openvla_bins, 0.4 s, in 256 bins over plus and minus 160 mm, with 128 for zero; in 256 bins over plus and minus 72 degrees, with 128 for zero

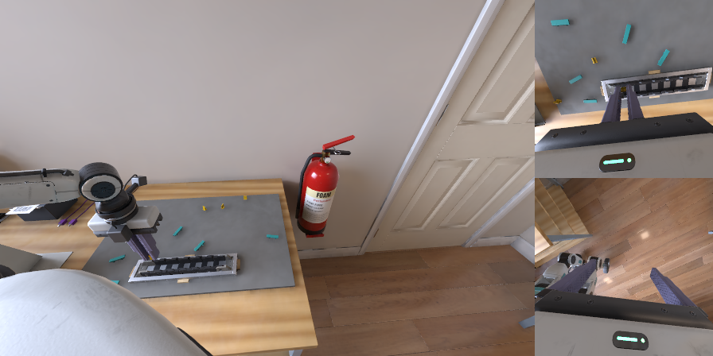R 463 244 119, 0 80 60, 85 32 -42, 128. L -324 212 525, 0 79 61, 100 -5 8, 13. Base. Head 31 37. Camera 560, 0 -80 -60

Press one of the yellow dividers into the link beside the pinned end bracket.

128 128 128 128 128 128 255 130 138 124 128 130 128 0 128 128 128 128 128
